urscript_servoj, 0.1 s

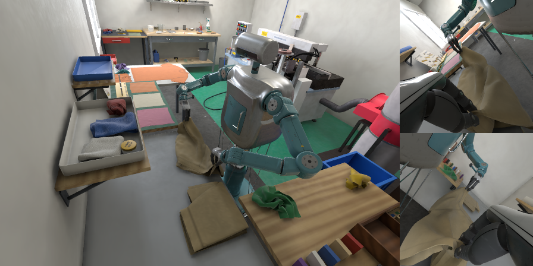R joints 1 62 -10 113 107 -62 -71, 343 -250 120, 6 28 -96, 12 95 29, 0, tips 15 36 125, 21 50 126, 4 51 126. L joints 22 69 -39 122 99 -49 -53, 337 205 120, 3 -19 -98, -16 97 -19, 0, tips 16 -34 125, 22 -49 125, 4 -47 126. Torso joints 347. Base. Camera 747 833 860, -35 -73 -59, -92 38 7
servoj([0.0229, 1.0779, -0.1791, 1.9808, 1.8756, -1.0871, -1.2364]) # right
rq_move(255) # right
set_thumb([0.015, 0.036, 0.125]) # right
set_index([0.021, 0.050, 0.126]) # right
set_middle([0.004, 0.051, 0.126]) # right
servoj([0.3871, 1.2088, -0.6761, 2.1299, 1.7223, -0.8518, -0.9278]) # left
rq_move(255) # left
set_thumb([0.016, -0.034, 0.125]) # left
set_index([0.022, -0.049, 0.125]) # left
set_middle([0.004, -0.047, 0.126]) # left
set_torso([0.347])
set_base([0.000, 0.000, 0.0000])

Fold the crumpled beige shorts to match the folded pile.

servoj([0.0250, 1.0567, -0.2128, 1.9667, 1.8285, -1.0664, -1.2260]) # right
set_thumb([0.019, 0.072, 0.108]) # right
set_index([0.019, 0.026, 0.113]) # right
set_middle([0.005, 0.038, 0.119]) # right
servoj([0.3722, 1.1862, -0.7029, 2.1172, 1.6619, -0.8352, -0.9121]) # left
set_thumb([0.019, -0.071, 0.108]) # left
set_index([0.018, -0.026, 0.114]) # left
set_middle([0.005, -0.035, 0.119]) # left
